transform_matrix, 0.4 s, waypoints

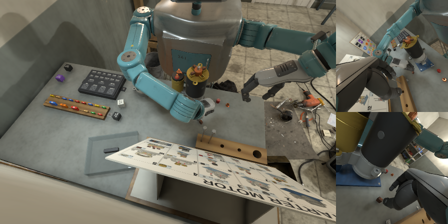R 481 113 67, -6 5 -100, -76 65 8, 14, tips 15 26 124, 15 67 126, 6 44 74. L 496 249 262, 0 0 -100, -24 97 0, 36, tips 15 -21 124, 24 -72 125, 6 -72 125. Base. Camera 847 83 668, -49 -16 -85, -26 97 -4
right matrix: -0.652 -0.756 -0.060 0.481 -0.758 0.650 0.054 0.113 -0.002 0.080 -0.997 0.067; gripper: 0.014; thumb: 0.015 0.026 0.124; index: 0.015 0.067 0.126; middle: 0.006 0.044 0.074
left matrix: -0.971 -0.239 0.003 0.496 -0.239 0.971 0.004 0.249 -0.003 0.003 -1.000 0.262; gripper: 0.036; thumb: 0.015 -0.021 0.124; index: 0.024 -0.072 0.125; middle: 0.006 -0.072 0.125
base: 0.000 0.000 0.000

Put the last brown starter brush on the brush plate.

right matrix: -0.654 -0.754 -0.058 0.482 -0.757 0.652 0.054 0.113 -0.002 0.079 -0.997 0.051
left matrix: -0.971 -0.239 0.002 0.496 -0.239 0.971 0.004 0.249 -0.003 0.003 -1.000 0.262; thumb: 0.016 -0.021 0.124; index: 0.023 -0.072 0.125
